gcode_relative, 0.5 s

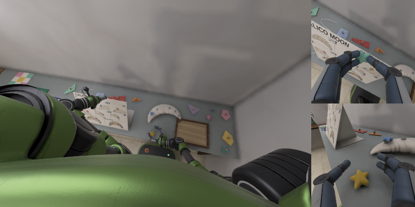R 284 76 48, 56 78 -26, 81 -58 1, 61, tips 0 -39 145, 12 40 146, -12 39 146. L 367 436 332, 57 15 -81, 40 -91 11, 14, tips 0 16 145, 12 -15 146, -12 -15 146. Base. Head 11 64. Camera 91 12 985, 43 8 -90, 19 -98 0

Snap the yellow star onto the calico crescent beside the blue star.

T1 G91 G1 X1.8 Y-5.1 Z4.1 A-15.3 B10.0 C2.8 S62.1
T1 M100 (thumb) 0.0 -3.0 0.0
T1 M100 (index) 0.0 1.1 0.5
T1 M100 (middle) 0.0 1.7 0.0
T2 G91 G1 X0.1 Y0.4 Z-0.2 A0.0 B0.0 C0.0 S0.0
